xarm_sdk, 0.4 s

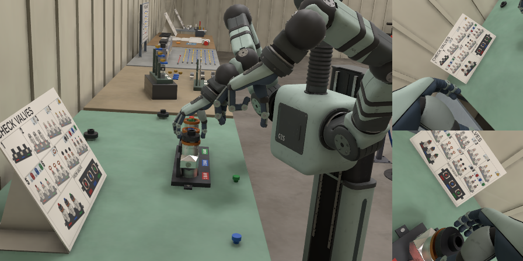R 413 -90 144, 0 -1 -100, 95 -30 0, 57, tips 13 4 105, 18 74 105, 4 74 105, -11 75 102. L 503 348 316, -1 0 -100, -82 57 1, 66, tips 13 0 105, 20 -79 106, 5 -78 106, -8 -34 55. Base. Camera 942 1082 547, -40 -87 -29, -91 41 5
right.set_servo_cartesian([412.6, -89.8, 143.7, 179.8, 0.3, 72.6])
right.set_gripper_position(605)
right.move_thumb(12.7, 4.0, 104.7)
right.move_index(18.1, 73.8, 105.5)
right.move_middle(3.5, 74.1, 105.5)
right.move_ring(-10.6, 74.6, 102.0)
left.set_servo_cartesian([502.7, 347.6, 315.8, 179.4, -0.1, -124.5])
left.set_gripper_position(698)
left.move_thumb(12.7, 0.3, 104.7)
left.move_index(20.1, -78.7, 105.6)
left.move_middle(5.1, -78.2, 105.7)
left.move_ring(-8.2, -33.8, 55.3)
base.move(0.0, 0.0, 0.0)

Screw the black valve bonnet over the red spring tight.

right.set_servo_cartesian([411.3, -88.6, 142.3, 180.0, 0.2, 121.9])
right.set_gripper_position(610)
right.move_thumb(12.8, 3.7, 104.7)
right.move_index(18.1, 73.5, 105.3)
right.move_middle(3.5, 74.0, 105.5)
right.move_ring(-10.6, 74.8, 102.0)
left.set_servo_cartesian([503.8, 347.8, 314.9, 179.4, -0.2, -124.5])
left.set_gripper_position(695)
left.move_thumb(12.8, 0.1, 104.8)
left.move_index(20.1, -78.8, 105.6)
left.move_middle(5.1, -78.3, 105.7)
left.move_ring(-8.2, -33.6, 55.2)
base.move(0.0, 0.1, 0.0)
